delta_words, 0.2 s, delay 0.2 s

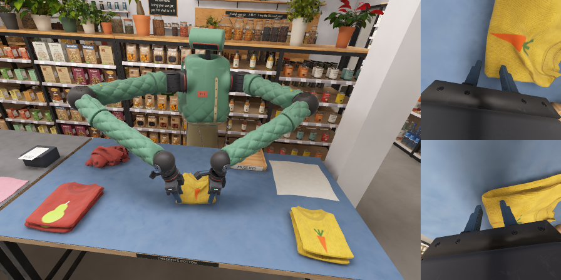R -108 670 663, 26 96 7, -3 -7 100, 39. L 32 668 666, -16 99 6, -2 -7 100, 40. Base. Camera 711, 2 49 87, 100 -5 0

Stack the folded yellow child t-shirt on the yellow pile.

R right 2 down 19 away 2 tipaway 0 L right 1 down 21 away 4 tipaway 0 B500500500
